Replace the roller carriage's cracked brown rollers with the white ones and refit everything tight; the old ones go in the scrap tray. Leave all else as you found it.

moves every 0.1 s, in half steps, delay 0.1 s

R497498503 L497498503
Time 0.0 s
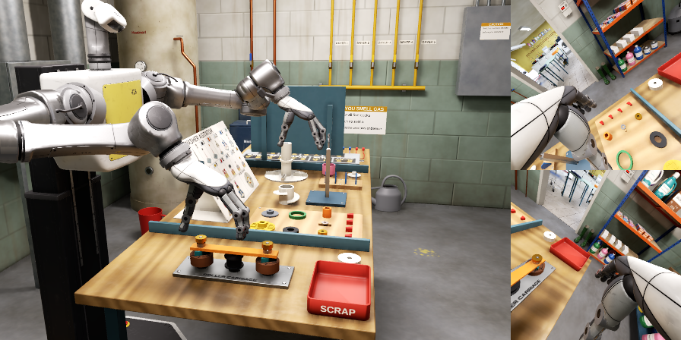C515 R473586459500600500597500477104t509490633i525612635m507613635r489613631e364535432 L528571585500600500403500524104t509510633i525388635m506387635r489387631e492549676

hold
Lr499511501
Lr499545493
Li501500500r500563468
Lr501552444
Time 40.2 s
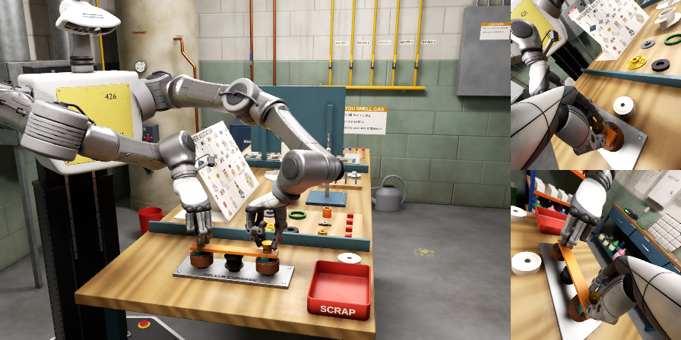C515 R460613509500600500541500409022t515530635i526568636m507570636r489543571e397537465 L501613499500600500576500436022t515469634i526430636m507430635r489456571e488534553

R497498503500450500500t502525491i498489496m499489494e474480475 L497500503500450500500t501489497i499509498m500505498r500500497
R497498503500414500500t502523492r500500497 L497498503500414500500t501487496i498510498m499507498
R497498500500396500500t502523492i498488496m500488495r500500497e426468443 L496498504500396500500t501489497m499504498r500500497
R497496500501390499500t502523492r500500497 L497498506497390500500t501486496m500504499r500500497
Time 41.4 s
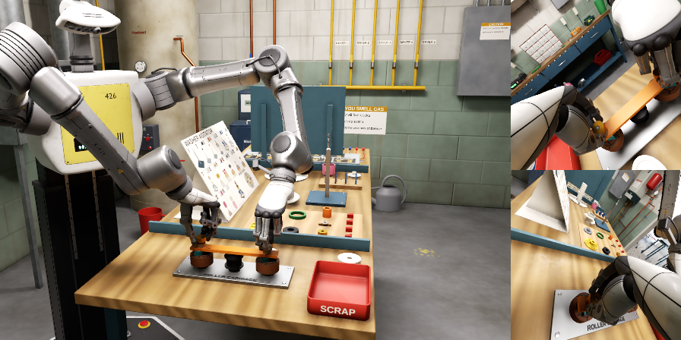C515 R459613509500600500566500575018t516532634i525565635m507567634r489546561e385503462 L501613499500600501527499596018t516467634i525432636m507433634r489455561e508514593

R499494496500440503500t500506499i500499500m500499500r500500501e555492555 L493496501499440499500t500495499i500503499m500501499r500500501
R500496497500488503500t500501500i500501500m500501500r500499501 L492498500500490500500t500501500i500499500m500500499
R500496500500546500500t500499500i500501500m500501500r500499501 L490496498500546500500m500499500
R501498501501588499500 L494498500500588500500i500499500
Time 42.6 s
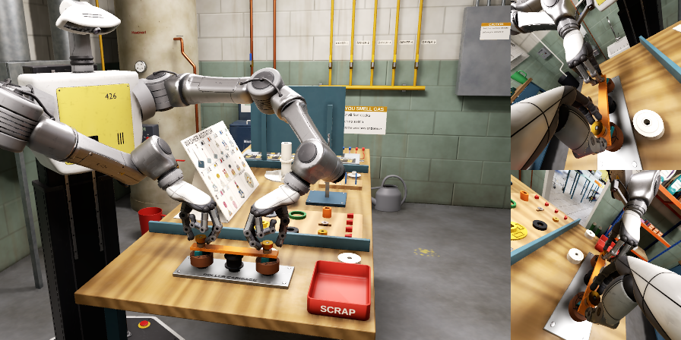C515 R459613509499600501593501462033t514526634i525574635m507575635r489544569e380529454 L501613499500600499600500505034t514475635i526424636m507425635r489456570e503529575

R500500503497610500500t501505500i500495500m500495500e581536558 L496496499501608499500t501493500i500506500m500505500r500500501
R499500504496598501500t501505500m500491500r500500501 L494498500503598497500i500506500m500505500
R499496504496560501500t501504500m500496500 L493496498503562497500t501495500i500506500m500505500
R499496504t500501500i500496500m500496500 Lt500499500i500502500m500501500
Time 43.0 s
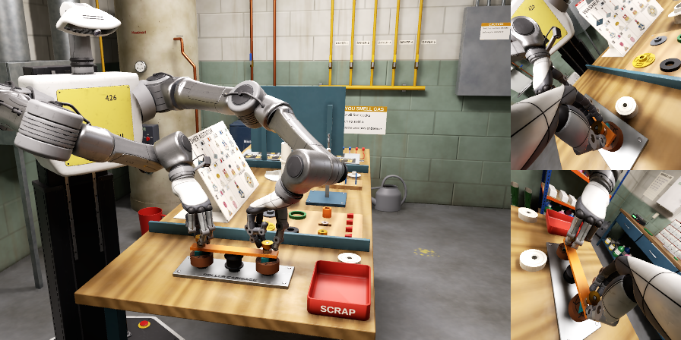C515 R460613509500600501545501410024t515530634i525570635m507569635r489544571e395537464 L501613499499600499579500438023t515469635i526430636m507429635r489456571e491536556

Rt500499500m500501500 L494498503501504499500t501490497i499507498m500504498r500500499
R499500504500500500500t500501500i500501500m500499500 L497498503t502480493i498511496m500508496r500500497
Rt501511497i499497499m500495498r500500498 Lt503475490i498513495m499511495
R499498501t502520494i499492497m499490496r500500497 Lt502476491i498513495m499509496r500500497
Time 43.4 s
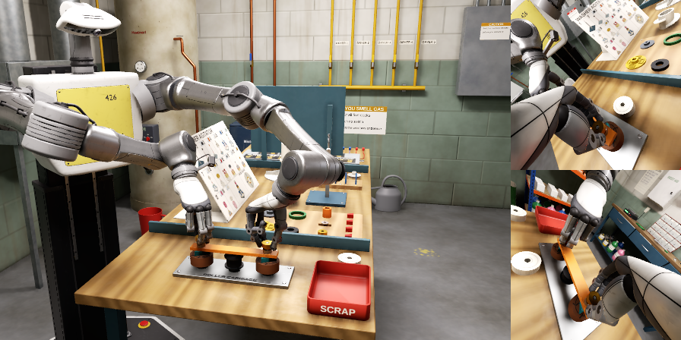C515 R460613509500600500541500409023t515531634i526570635m507570635r489543571e397537466 L501613499500600500576500435019t516466634i526431636m507432634r489456569e488537553

Rt502522493i499490497m499488496r500500497 Lt501483495i498511497m500507498r500500497
Rt501517495i499492498m500490497r500500497 Lt501484495r500500497
R499496501t501516495i499494498r500500497 Lt501483495m500506498r500500497
Rt501515495r500500497 Lt501483495r500499497
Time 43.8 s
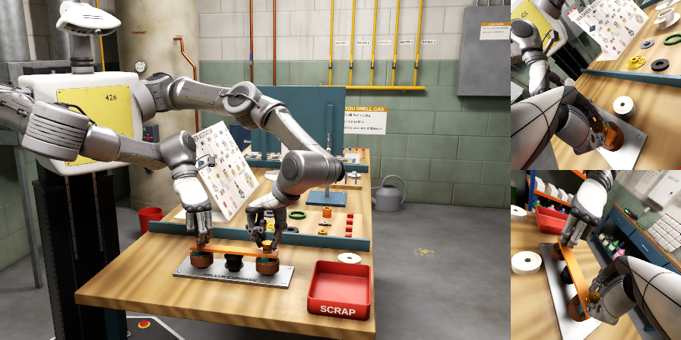C515 R460613509500600500541500409019t516533634i526568635m507569635r489544567e397537466 L501613499500600500576500435019t516467634i526431636m507432635r489456565e488537553

Rt501516495r500500497 Lt501483495r500499497
Rt501516495m499491496r500501497 Lt501483495r500499497
Rt501516495r500501497 Lt501483495r500499498
Rt501516495r500501497 Lt501483495
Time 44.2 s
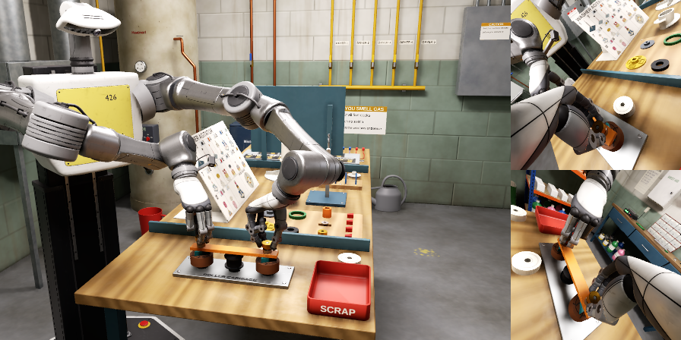C515 R460613509500600500541500409019t516533634i526568635m507569635r489544563e397537466 L501613499500600500576500435019t516467634i526431636m506432635r489455562e488537553

R499496501500474500500t501516495r500501498 L497496503500472500500t501483495r500498499
R499496501500430500500t501516495 L496498504500430500500t501483495
R499496501500402500500t501516495r500502499 L497498506500402500500t501482494i498512496m500507498
R499496501501392499500t501517495i499494499e420466443 L497496506500392500500t501479493i498513496
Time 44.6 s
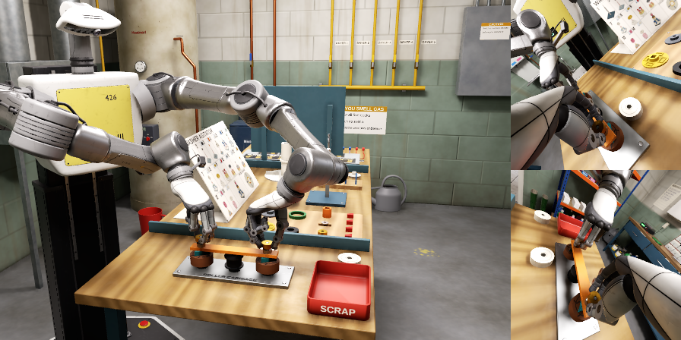C515 R460613509499600500567500426019t516533634i525568634m506569635r489545561e393536462 L501613499500600500593500462019t516467634i526431636m506432634r489453560e492536558

R497496500501390499500t501520494i499493498m500490496 L496496504499390501500t502476492i497514495m500508497e557468597
R497496500501390499500t501523492i499492497m500489495 L496496504497390500500t502475491i497514495m500509496
R497496500501390499500t501524491i499491497m500488495 L496496504497390500500t502475491
R497498500503390500500t501524491e477426497 L496496504497390503500t502475491m500508497
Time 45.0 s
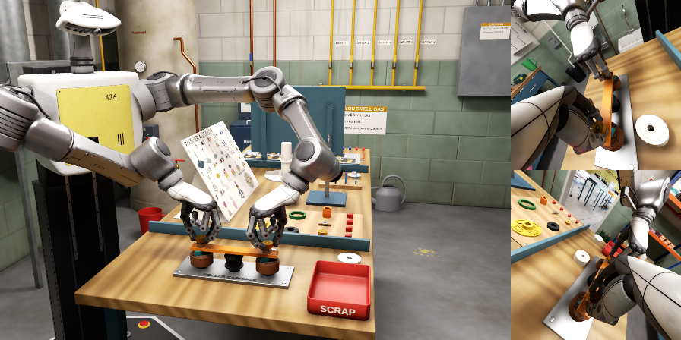C515 R459613509499600499600501496018t516533634i526567634m506568635r489547560e378528453 L501613499501600501592498539018t516467634i526432636m507433634r489453560e504528578

R499498501503392500500t501524492i498492498 L496496504497392503500t502475491
R500498503504394499500t501523492 L494496503497394500500t502475491
R501496501504396499500t501523492e615360625 L493496501497394500500t502475491
R504494499501396499500t501524492i499494498 L492496500499392501500t501474491
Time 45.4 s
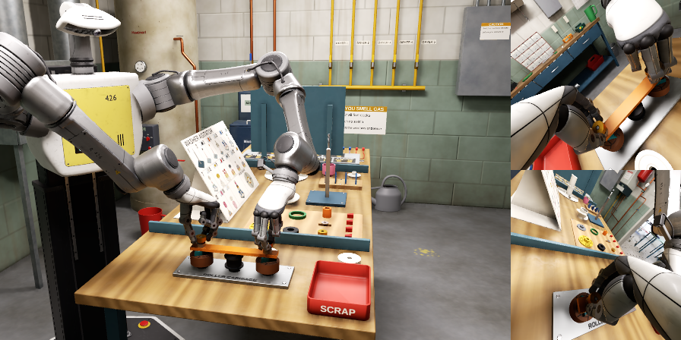C515 R459613509500600500574500567018t516532634i525565634m506567634r489547560e381508458 L501613499501600501538499592018t516467634i526432635m507433634r489453560e509518594

R501494496499416501500t501514496i500498499m500495498e586468592 L493496501499416501500t501487496i499507498m500504498
R500494497500458503500t500501500i500501500m500501500 L493496501499458499500t500499500i501500500m500501500
R500496497500512503500i500501500m500501500e489516480 L490496498500514497500t500501500i500499500m500500499
R503496500500566500500t500500499m500501500 L492498500501566499500m500499500
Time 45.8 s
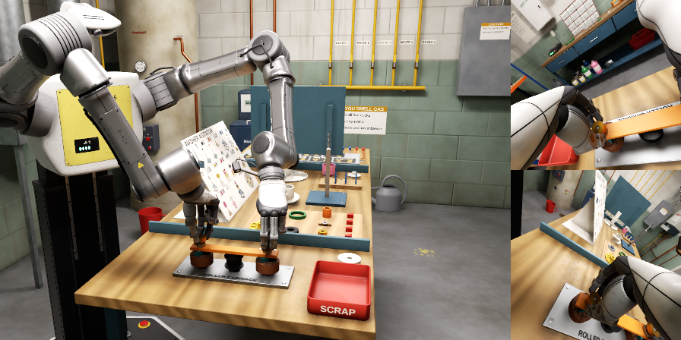C515 R459613509500600500536500593021t515531634i525567634m506569635r489547560e397496476 L501613499500600500493500600021t515469635i526431636m507432635r489453560e503503589

R503498503500598497500i500501500 L496500501500596500500t500499500i499499500e535600533
R497500503500608500500t500501500m500502500 L500498503500606500500t500500499i500498500m500500499
R492500500500608500500t500498500i500505500m500505500 L499498501499608501500t499504500i500495500m500497500
R493498498500608500500i500506501m500505500r500498505e447628442 L500498500500610500500t499506499i500494500m500493500r500502505
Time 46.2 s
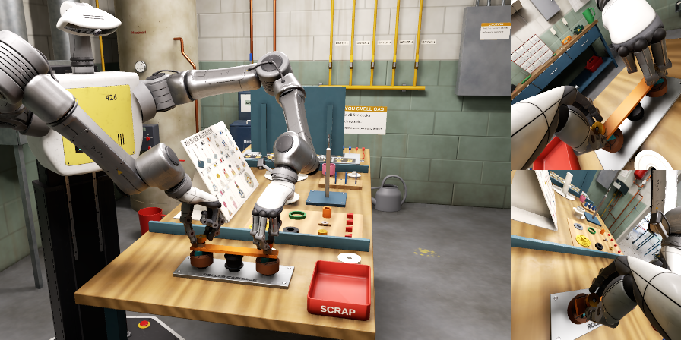C515 R460613509499600500587501549026t515527634i525568634m506570635r489547560e382507459 L501612499501600500557499582024t515470634i526430636m507430634r489453560e509518594

R499496499499610499500i500505501 L500500500501608501500i500496500m500494501
R500496503499610499500i500503501m500502500r500499506e534564509 L497498500501608501500t500502500m500498501r500501506
R500498506499610499500i500502500r500499506 L497498500501610501500t500499500r500501506
R499500504499608499500r500499505e575536547 L496498499501610499500
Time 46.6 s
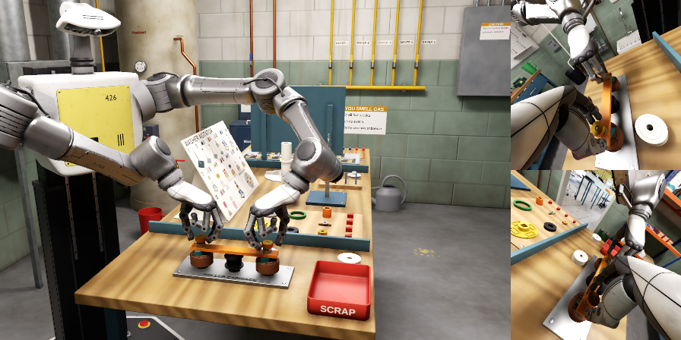C515 R460612509499600501596501473032t515526634i525574636m506575635r489545566e378527453 L501612499500600499598500517035t514475634i526425636m507424636r489455566e505530579

R499502504497608500500t501504500i500496500m500497500r500499504 L496500499503608497500t501497500i500504500m500503500r500501504
R500498503497608500500t501505500m500496500e584532561 L494496497503608497500t501495501i500505500m500506500r500501502
R499496504496584501500i500495500m500496500 L493494498501584499500i500506500
R497500506496542501500t500499500i500495500m500496500 L493496501503542497500t501496500i500506500m500506500
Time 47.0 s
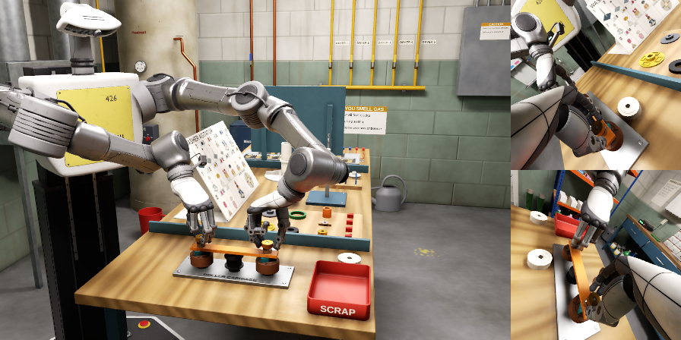C515 R460612509500600501551501414026t515529634i525571636m506572635r489544571e393535462 L501613499499600499583500444026t515471634i526429636m507429636r489457571e492537558

R499502504m500496500 Li500502500m500501500
Rt500499500i500499500m500499500 L496498501501500499500t501492498i499503499m500503498r500500499
R499500501500474500500t501510498i500496499m500497499r500500499 L496498501500474500500t502483495i499507497m500507496r500500497
R497500503500432500500t502520495i499492497m500493497r500500497e458476462 L497498503500434500500t502475491i498512495m499512494
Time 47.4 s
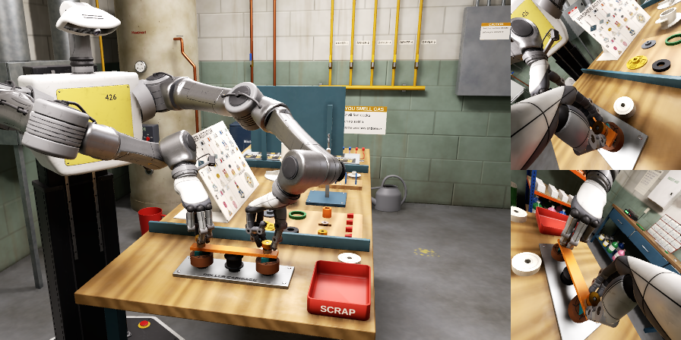C515 R460613509500600500543500410024t515529634i525568636m506570635r489544571e397536466 L501613499500600500578500437021t515468634i526431636m507432635r489457571e489537554

R496498501500402500500t502525492i498488496m500489495r500500497 L497496506500404500500t502476492i498512496m499511496r500500497
R496496501500392500500t502523492r500500497e420472443 L497496506500392500500t502476492i498513496r500500497e563476589
R496496499501392499500t502524492i498488496m500489496r500500497 L496496504500390500500t502476491r500500497
R496496499501392499500t502524492r500500497e427466459 L496496504499390501500t502476491i498512496r500500497
